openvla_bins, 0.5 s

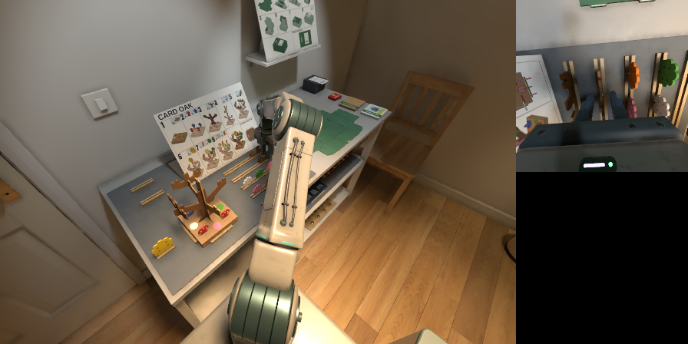R 39 -81 997, 1 71 70, 71 49 -51, 30. Base. Camera 684, 0 -71 -70

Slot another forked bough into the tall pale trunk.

128 122 123 128 128 128 0 128 128 128
